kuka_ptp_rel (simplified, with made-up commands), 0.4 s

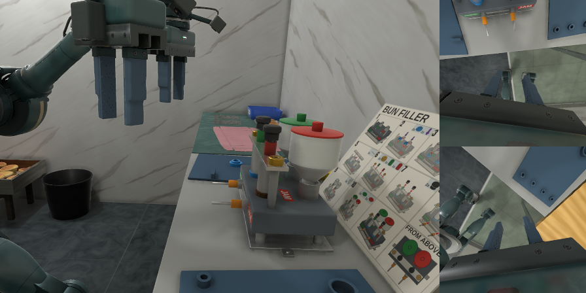R joints 136 14 -131 55 -40 98 149, 535 -160 275, -1 -1 -100, 86 -52 0, 44. L joints 131 3 -121 46 -44 102 -155, 533 70 276, -1 3 -100, -20 -98 -3, 44. Torso joints 242. Base. Camera 693 -490 330, -10 96 -26, 99 12 5

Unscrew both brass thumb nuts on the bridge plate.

R: PTP_REL {A1 -0.11, A2 -0.09, A3 -0.01, A4 -0.19, A5 0.00, A6 0.05, A7 -0.06}
L: PTP_REL {A1 -0.10, A2 -0.05, A3 -0.02, A4 -0.18, A5 -0.01, A6 0.04, A7 -0.10}
SET_base({forward 57.8, left 19.5, turn_left 1.93})
